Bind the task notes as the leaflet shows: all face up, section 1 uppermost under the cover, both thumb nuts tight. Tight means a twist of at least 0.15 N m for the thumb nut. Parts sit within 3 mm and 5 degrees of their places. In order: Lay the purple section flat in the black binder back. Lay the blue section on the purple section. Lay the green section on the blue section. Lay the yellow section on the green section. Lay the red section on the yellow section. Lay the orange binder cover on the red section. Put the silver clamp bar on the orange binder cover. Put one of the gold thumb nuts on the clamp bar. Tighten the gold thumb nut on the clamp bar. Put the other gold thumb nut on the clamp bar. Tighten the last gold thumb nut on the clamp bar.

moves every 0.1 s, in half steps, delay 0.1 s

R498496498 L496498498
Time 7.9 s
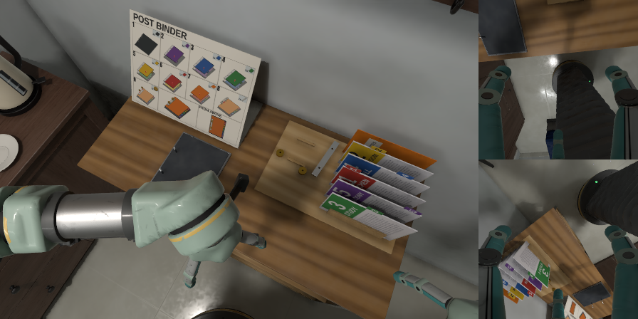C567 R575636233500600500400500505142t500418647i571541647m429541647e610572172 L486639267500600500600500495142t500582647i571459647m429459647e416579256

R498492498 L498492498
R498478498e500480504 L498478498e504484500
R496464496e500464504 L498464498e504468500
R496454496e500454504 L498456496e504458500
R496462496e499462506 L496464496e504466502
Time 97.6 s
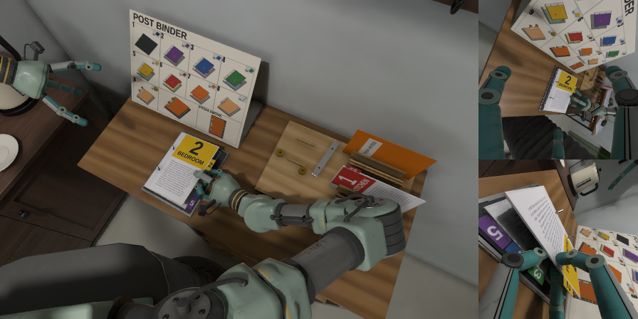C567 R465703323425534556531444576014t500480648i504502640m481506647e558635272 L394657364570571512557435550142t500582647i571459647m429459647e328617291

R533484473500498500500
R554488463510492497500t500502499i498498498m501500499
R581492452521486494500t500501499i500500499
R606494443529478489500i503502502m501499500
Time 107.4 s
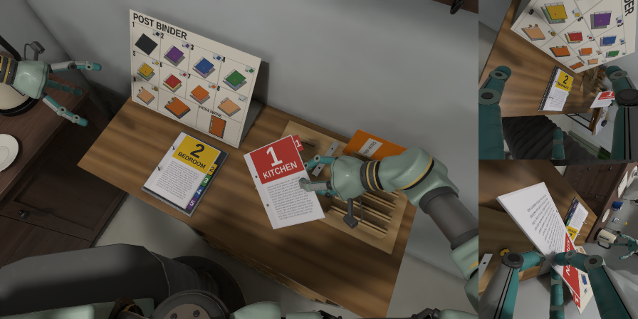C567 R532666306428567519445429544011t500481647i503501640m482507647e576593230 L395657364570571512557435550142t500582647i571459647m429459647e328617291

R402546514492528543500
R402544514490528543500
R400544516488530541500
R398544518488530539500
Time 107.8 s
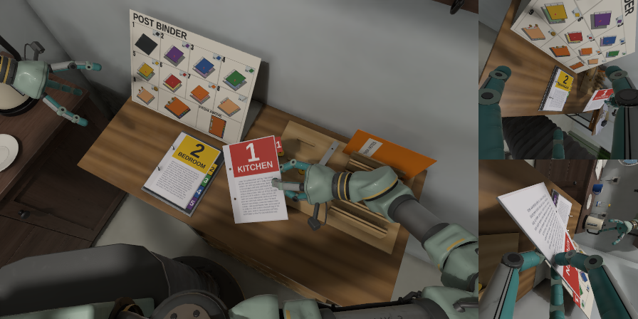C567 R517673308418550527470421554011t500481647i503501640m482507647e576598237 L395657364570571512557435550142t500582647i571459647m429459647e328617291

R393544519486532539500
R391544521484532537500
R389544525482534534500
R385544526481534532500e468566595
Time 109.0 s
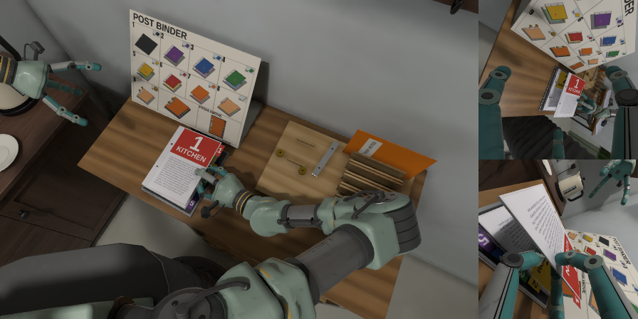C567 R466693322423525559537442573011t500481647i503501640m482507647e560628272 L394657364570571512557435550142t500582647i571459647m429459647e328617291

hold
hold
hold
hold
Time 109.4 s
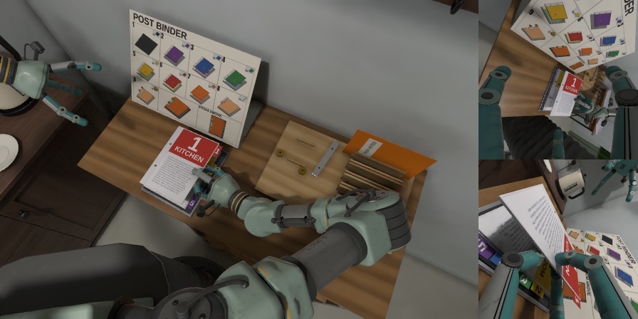C567 R464695322424525560538442573011t500481647i503501640m482507647e558631274 L395657364570571512557435550142t500582647i571459647m429459647e328617291

hold
hold
R500498500
hold
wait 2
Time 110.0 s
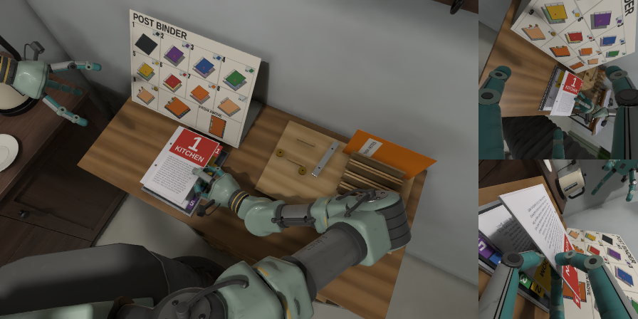C567 R464695323424525560538442573011t500481647i503501640m482507647e558631274 L395657364570571512557435550142t500582647i571459647m429459647e328617291

R496506500
R494516501
R494522501498502498500
R494520501
R496516500
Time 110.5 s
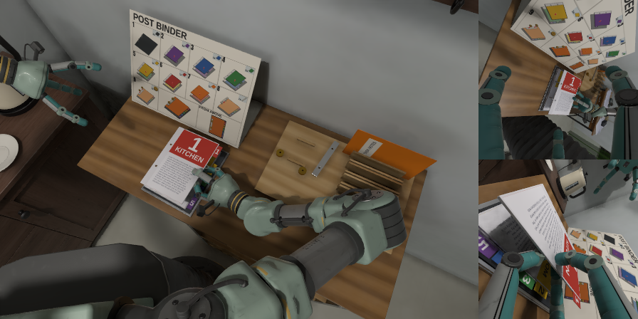C567 R464698323424526560538443573011t500481647i503501640m482507647e557633274 L395657364570571512557435550142t500582647i571459647m429459647e328617291

R498514500
R498512500497500492500
R498512500491500485500
R496506500491500485500
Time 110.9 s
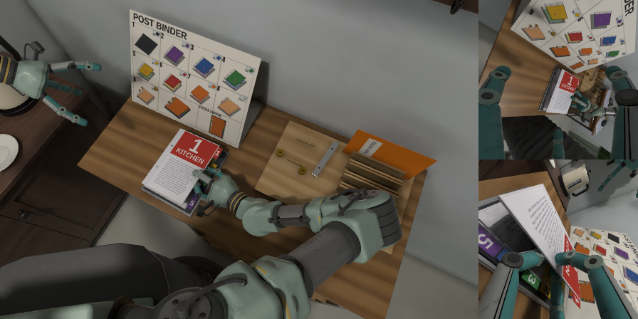C567 R464701324425528560537443573011t500481647i503501640m482507647e556634275 L395657364570571512557435550142t500582647i571459647m429459647e328617291

R496502498
hold
hold
hold
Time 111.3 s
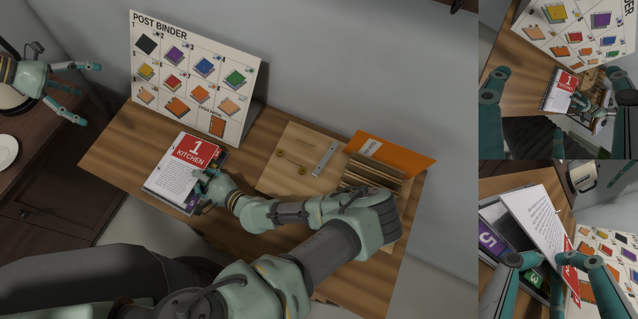C567 R463702324427534559534443575011t500481647i503501640m482507647e556633276 L394657364570571512557435550142t500582647i571459647m429459647e328617291

hold
Rt500501500i495497497m502501500
Rt500501500i499500500m501500500
Rt500499500i501500500m500501500
Ri500500499
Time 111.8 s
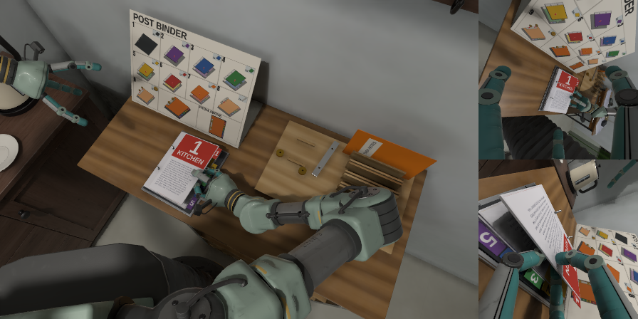C567 R463702324427535559533443575012t500481647i503502641m482506647e556633276 L395657364570571512557435550142t500582647i571459647m429459647e328617291

R500498496
Rt500501500
R503496494i498499499
R507494491
R516488484t500501499
R522486478i497499499
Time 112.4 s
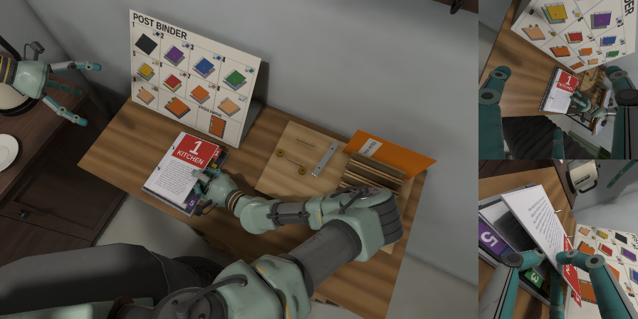C567 R464702323427534559534443575014t500480647i504502641m481507647e556633275 L394657364570571512557435550142t500582647i571459647m429459647e328617291

R527484473
R535482471502498498500i497498498
R564482468513492493500e532462467
R596482464523484488500i500499500m501499500
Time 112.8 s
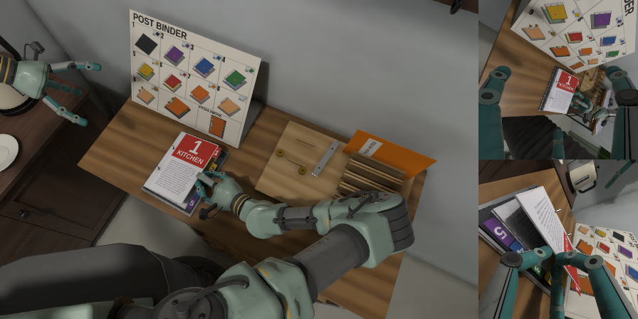C567 R467700321427535559534443575013t500481647i503502641m481507647e560630272 L395657364570571512557435550142t500582647i571459647m429459647e328617291

R624482463530476483500t500501500i506503503m501500500
R639480462529470477500i509506505m502501499
R642474464527468473500i510506505m502501499
R644470469523466468500i508505504
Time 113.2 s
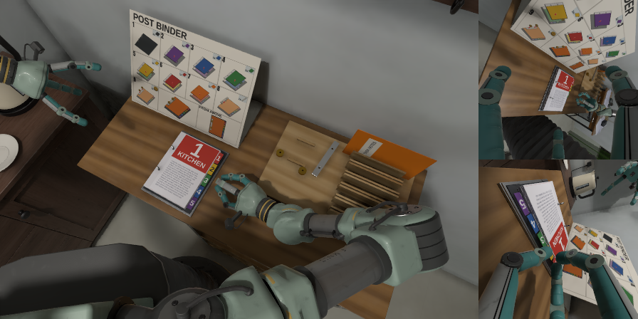C567 R485697315424532556521431569013t500482646i506503642m483507647e567621264 L395657364570571512557435550142t500582647i571459647m429459647e328617291

R642466472520466466500m501501500
R639464478516464463500
R635462482512464461500i502501501
R632462485510466461500
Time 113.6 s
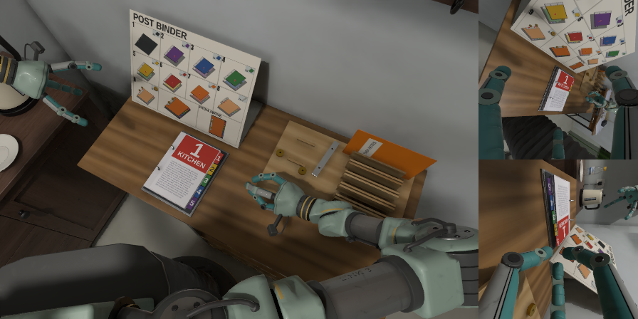C567 R505693312421538547500422563018t500482646i513508646m484508646e573608253 L395657364570571512557435550142t500582647i571459647m429459647e328617291

R630462489508466459500
R629462493506468456500
R625460499504468456500
R622460503504470456500
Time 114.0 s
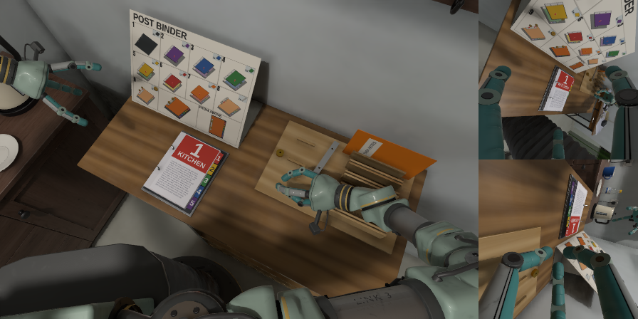C567 R528687310423554534469422554019t500482647i515508646m484509647e575601243 L395657364570571512557435550142t500582647i571459647m429459647e328617291

R618458506504470456500
R614458508504470456500
R611458511505470454500
R611460515505470454500
